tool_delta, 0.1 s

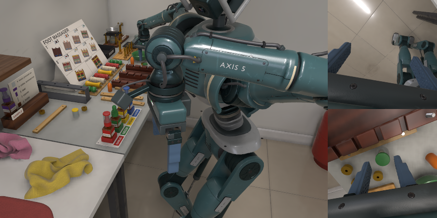R -109 686 1642, 1 100 0, -92 1 39, 43. L 5 380 458, 0 100 0, -25 0 97, 110. Base. Camera 753, 0 53 85, 100 -1 0

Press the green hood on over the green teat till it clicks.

R499500506 L500500500 B500500500
